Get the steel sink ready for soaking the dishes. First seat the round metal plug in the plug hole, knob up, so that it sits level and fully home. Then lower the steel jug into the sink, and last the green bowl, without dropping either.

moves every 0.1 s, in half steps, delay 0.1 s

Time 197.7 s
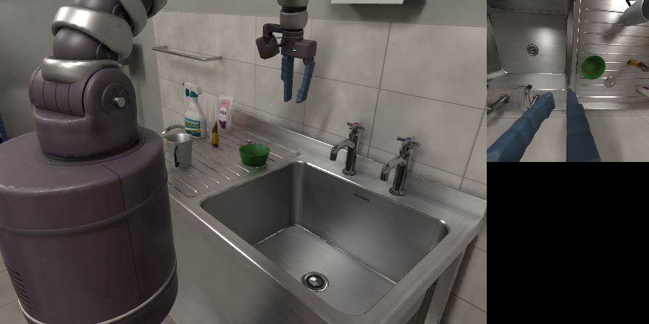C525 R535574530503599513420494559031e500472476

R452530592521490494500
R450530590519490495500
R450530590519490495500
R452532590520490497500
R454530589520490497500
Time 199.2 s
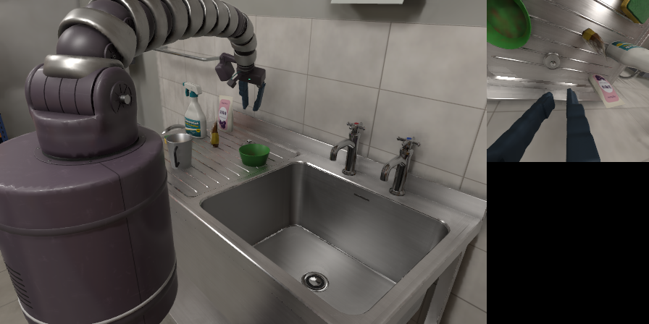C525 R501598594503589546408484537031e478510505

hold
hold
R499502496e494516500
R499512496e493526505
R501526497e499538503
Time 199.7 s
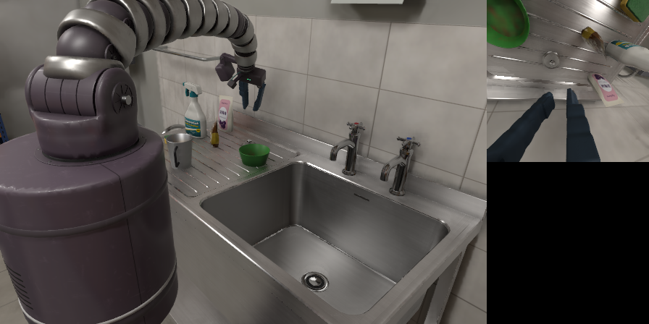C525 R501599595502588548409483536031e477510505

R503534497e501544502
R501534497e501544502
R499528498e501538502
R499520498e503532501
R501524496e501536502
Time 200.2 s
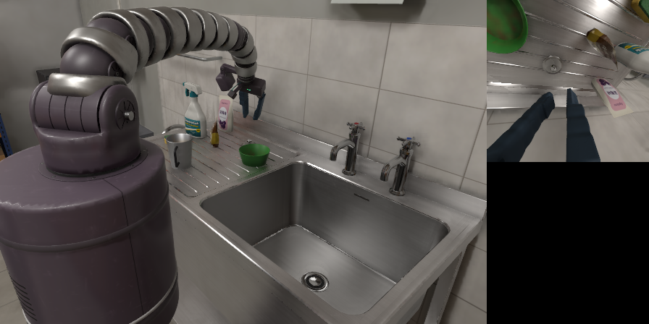C525 R501608595503588548408483537031e477519505

R501534496e501546502
R499536498e501548502
R501528497e503540501
R499524496e500536500
R501532496e500544500
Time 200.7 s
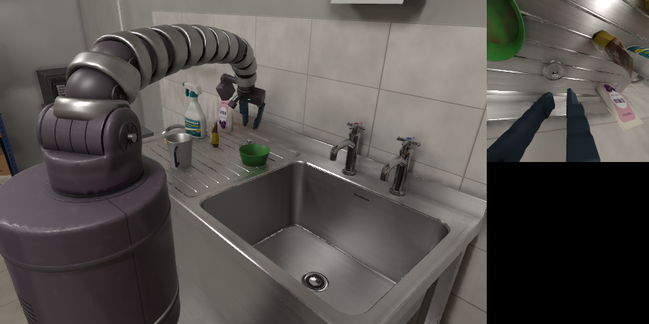C525 R501618595503588548409483537031e477528505

R499532498e500546500
R501532497e501544502
R501528497e503540501
R499520498e502534499
Re500522500
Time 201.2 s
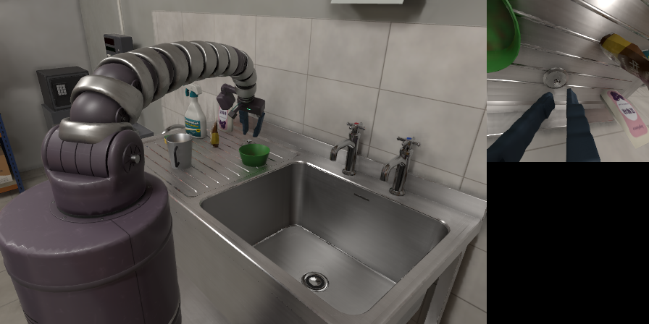C525 R501627595503588548409483537031e477538505

R501498496
hold
hold
R499498498
R499498498
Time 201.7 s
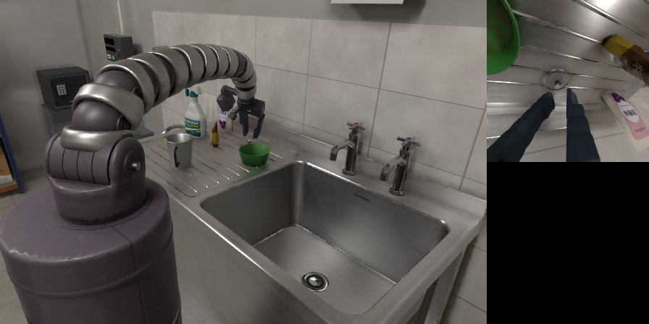C525 R501628594503588548409483537031e477540505

R501506496
R500518494
R502522495
R502518495
R504516494
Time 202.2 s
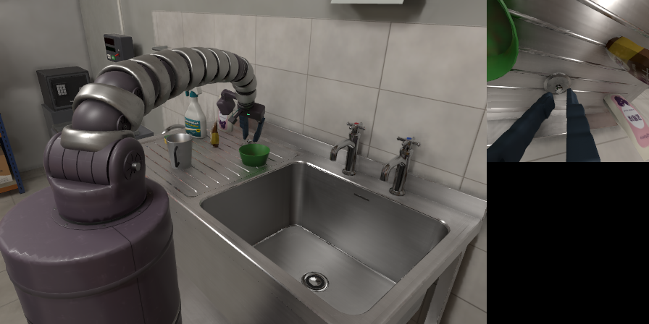C525 R501632594503588548408483537031e478542505

R502516495
R503516497
R501512497
R499508496
hold
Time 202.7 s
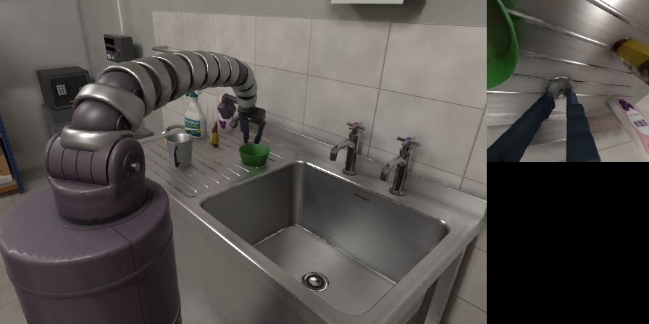C525 R502636594503588548408483537031e478545505

hold
R499508496500500500490
R499508496501500502490
R499508496501500502490
R499508498501500502478
hold
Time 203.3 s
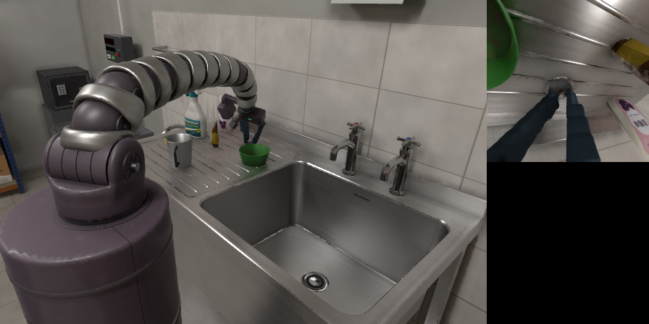C525 R502636594503588548408483537022e478545505

hold
hold
hold
R499508496
hold
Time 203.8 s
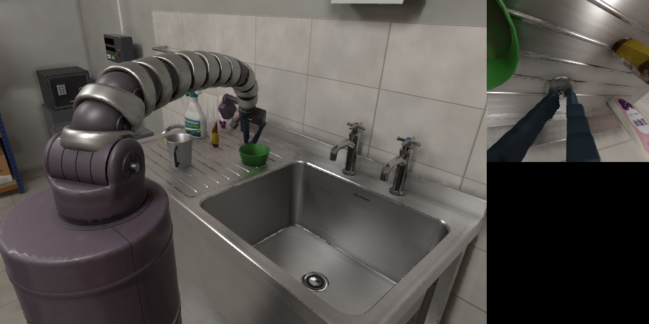C525 R502636594502587549409482536020e479545505

hold
R499488496
R501466496
R507434483
R517414466
R532414442
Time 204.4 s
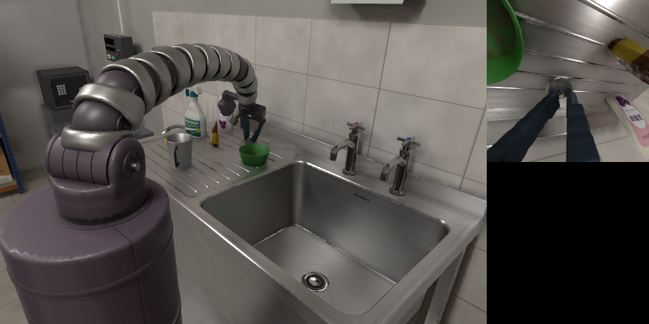C525 R503630593503587549409483537020e479538503

R542424427
R549438418
R552452413
R551464407
R551472405
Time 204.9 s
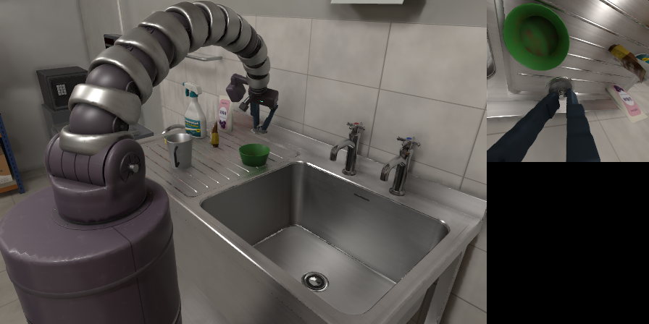C525 R514612573503587549409483537020e488514489

R551490399496500501500
R548504398
R542524400497500503500
R537538402
R534548407
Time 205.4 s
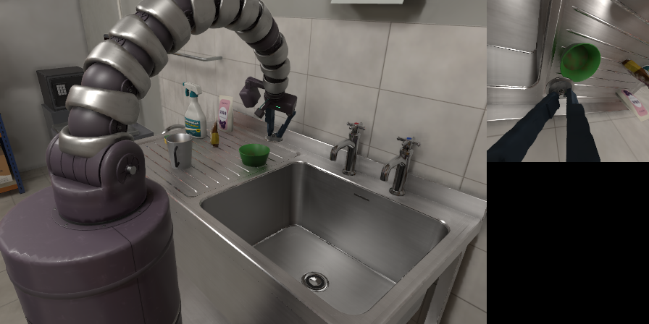C525 R526612547502587549409482537020e500505469

R527558409498500501500
R529564415
R527566416
R528568418
R531566421
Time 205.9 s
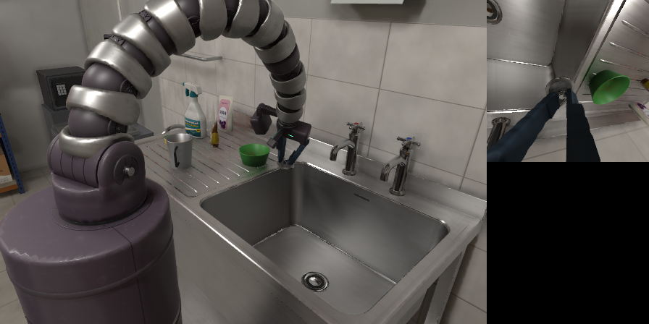C525 R535628523502587549409481536020e513515451

R532568423
R530568425
R531570427e519560459
R531572427498502501500e523560468
R531574427e525558474
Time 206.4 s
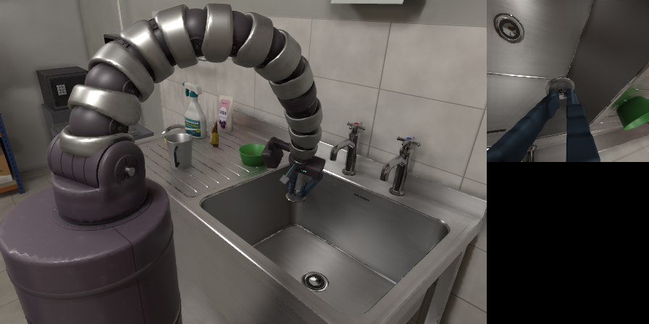C525 R543648502502587549409481536020e521531436

R532572429e524558479
R532576429e524560483
R532576431e525564487
R527580435e522568490
R526580437e522572490
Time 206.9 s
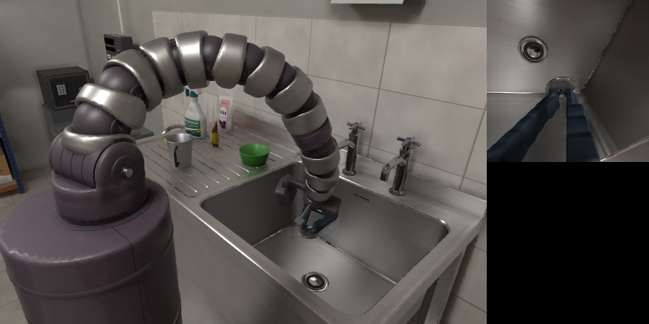C525 R553670483501587548409481537020e528549429

R525580446e511580500
R519578457e499584509
R511562473e494568513
R502540489e492546513
R499518498e494522506
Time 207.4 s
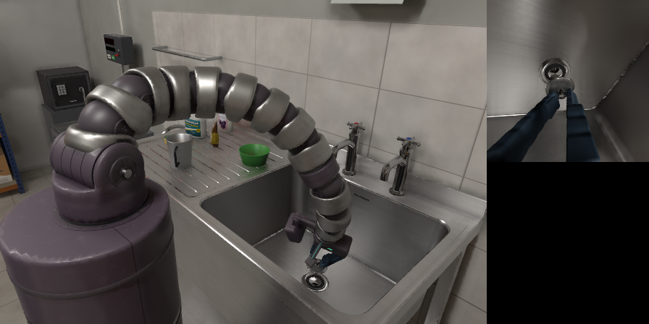C525 R558692470500588548409480536020e531570429

hold
hold
hold
hold
hold
R497494499
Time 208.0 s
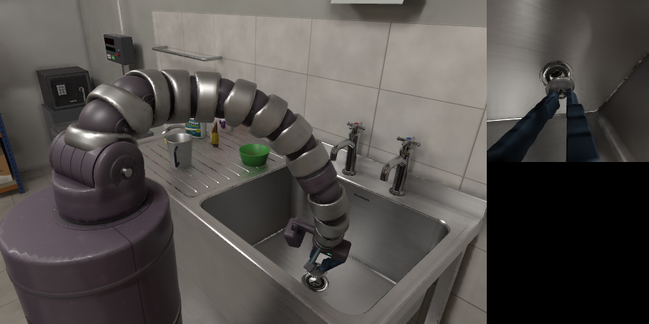C525 R558694470501588548409481537020e530573430

hold
R497494499
hold
hold
hold
R500514500
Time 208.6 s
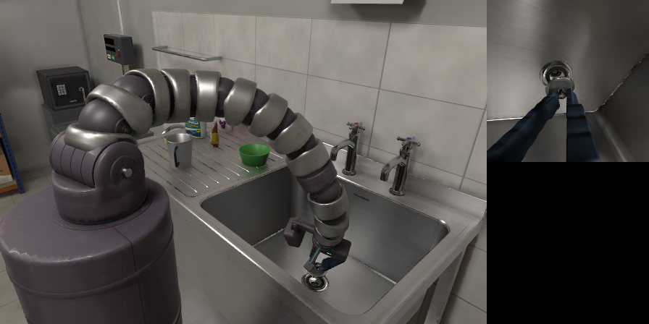C525 R558694470501588548409481537020e530572430

R500532500
R500538500501500497500
R497536499
R496528499e517524494
R498522501
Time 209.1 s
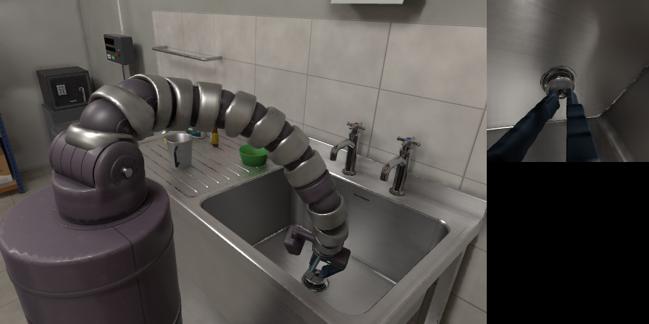C525 R559702470501588548409481536020e529581432

R497516499
R498516501e510516498
R497512499
hold
R497512499
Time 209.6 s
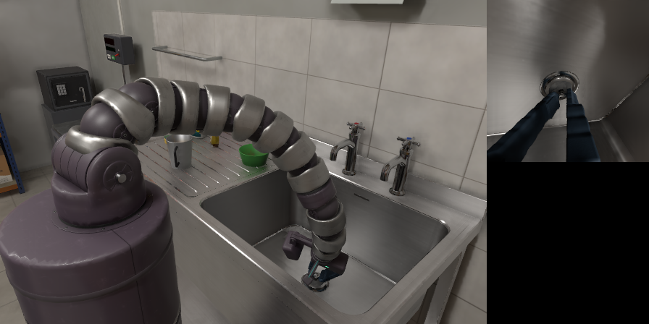C525 R558706470502588548409482537020e533583431

hold
R497512499501500502511
hold
R499512498
hold
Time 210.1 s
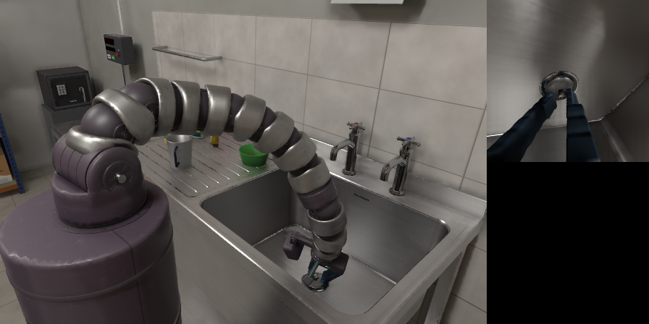C525 R558706470501588548409481537027e533583430

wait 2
R499508498
R497492499
R494472500
R487440505
R474414511500500500500
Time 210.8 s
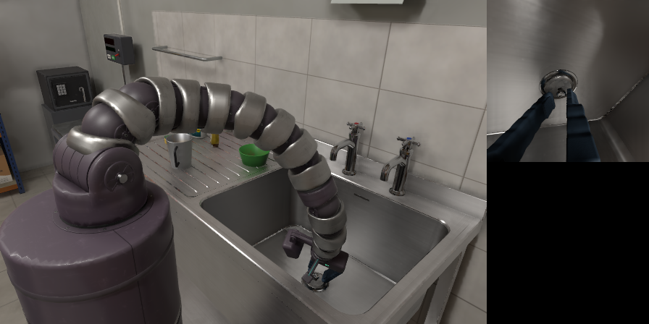C525 R558704470502588548409481537031e533580430

R463404520498500501500e490400484
R447404530e480406486
R442408534496496501500
R436414536494494500500
R436414536491492499500
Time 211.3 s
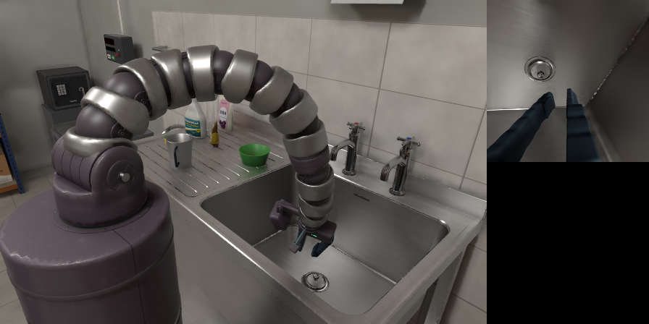C525 R547680475503588547409483538031e529556424

R434414535489492500500
R433416533489492500500
R433418533489492500500
R429420534489492500500
R427424533487492500500
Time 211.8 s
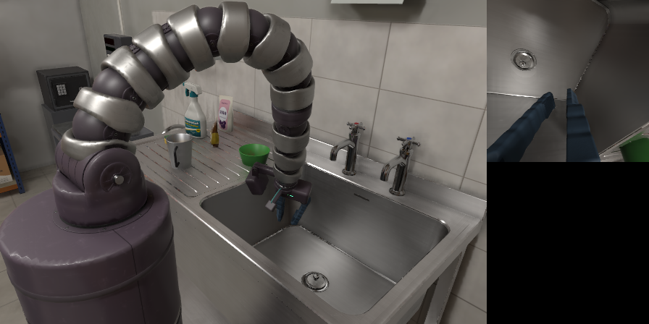C525 R530658485503592539406489533031e523531432

R427424535487492498500
R426426535489492498500
R422426537489494500500e374420592
R422430537489494500500
R421428541489492498500
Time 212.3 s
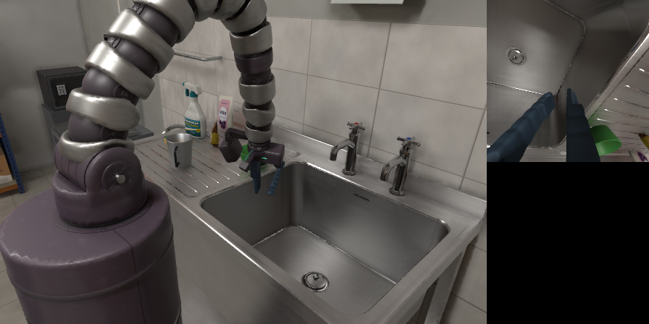C525 R511638495504596529404495529031e498507455

R421432539489492498500
R419436540489494500500
R416438539489494500500
R416440539489492500500
R413440542489492500500e386496509
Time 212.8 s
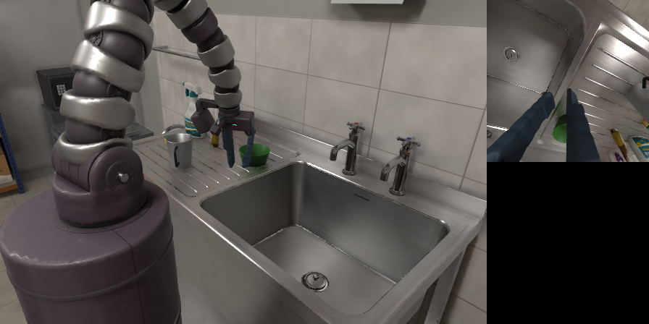C525 R489621506506598519403501524031e456496470

R412446540489494500500e402504506
R411450543489494500500e425500504
R409454543489492500500e448492508
R407460544489492500500
R408470546490494502500
